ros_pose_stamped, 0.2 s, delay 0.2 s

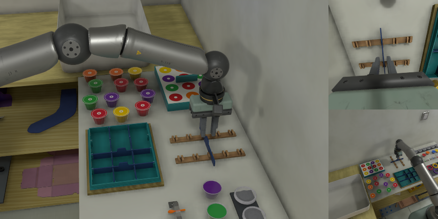R 757 -17 64, 0 0 -100, -100 0 0, 20. Camera 471 -909 843, 14 79 -60, 99 -17 1
pose: {position: {x: 0.7574, y: -0.0169, z: 0.0641}, orientation: {x: 0.708, y: -0.707, z: 0.000, w: 0.001}}
gripper: {position: 0.0196}

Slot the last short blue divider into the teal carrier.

pose: {position: {x: 0.7573, y: -0.0155, z: 0.0427}, orientation: {x: 0.707, y: -0.707, z: -0.001, w: 0.001}}
